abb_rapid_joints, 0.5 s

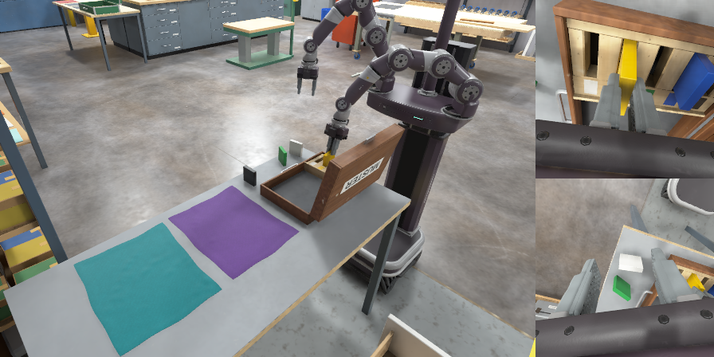R joints 45 26 -7 122 0 39 -75, 307 -440 286, 0 0 -100, -50 86 0, 60. L joints -50 54 18 72 -22 29 69, 419 -172 107, 23 1 -97, -1 100 1, 15. Torso joints 793. Base. Camera 1581 613 893, -57 -59 -57, -73 69 1
T_ROB_R: MoveAbsJ [45.3,25.6,-7.0,122.3,-0.2,38.7,-75.3], vmax, fine, tool0;
T_ROB_R: g_MoveTo 60.0;
T_ROB_L: MoveAbsJ [-49.5,54.0,18.4,72.2,-21.9,29.1,68.7], vmax, fine, tool0;
T_ROB_L: g_MoveTo 14.9;
Set_torso [793.4];
Set_base [0.0,0.0,0.0];

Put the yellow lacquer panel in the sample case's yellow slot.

T_ROB_L: MoveAbsJ [-51.4,52.2,22.7,72.7,-33.5,25.4,81.7], vmax, fine, tool0;
T_ROB_L: g_MoveTo 0.0;
Set_base [0.1,0.0,0.0];
